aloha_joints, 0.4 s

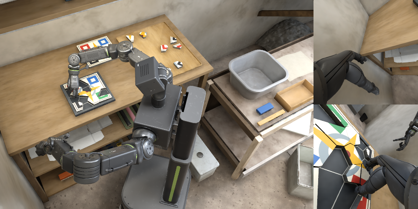R joints 84 38 -94 65 128 -71 -105, 589 -169 28, 24 11 -96, -45 89 -1, 57, tips 13 4 104, 20 74 105, 5 74 106, -8 34 53, -19 33 47. L joints -32 134 16 117 79 -26 57, 519 269 110, 0 -1 -100, -98 18 0, 79, tips 13 7 104, 20 -85 106, 5 -85 105, -8 -34 55, -18 -33 50. Torso joints 635. Base. Camera -92 844 1492, 10 -59 -80, -97 -25 6
[-0.563, 2.334, 0.273, 2.035, 1.372, -0.446, 0.996, 0.98, 0.013, 0.007, 0.104, 0.020, -0.085, 0.106, 0.005, -0.085, 0.105, -0.008, -0.034, 0.055, -0.018, -0.033, 0.050, 1.471, 0.662, -1.637, 1.131, 2.235, -1.234, -1.828, 0.71, 0.013, 0.004, 0.104, 0.020, 0.074, 0.105, 0.005, 0.074, 0.106, -0.008, 0.034, 0.053, -0.019, 0.033, 0.047, 0.635, 0.000, 0.000, 0.000]

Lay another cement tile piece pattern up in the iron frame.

[-0.563, 2.334, 0.273, 2.035, 1.372, -0.446, 0.995, 0.98, 0.013, 0.007, 0.104, 0.020, -0.084, 0.106, 0.005, -0.085, 0.105, -0.008, -0.034, 0.056, -0.018, -0.033, 0.049, 1.482, 0.665, -1.633, 1.137, 2.235, -1.242, -1.818, 0.72, 0.013, 0.004, 0.104, 0.020, 0.074, 0.105, 0.005, 0.074, 0.106, -0.008, 0.034, 0.055, -0.017, 0.033, 0.048, 0.635, 0.000, 0.000, 0.000]
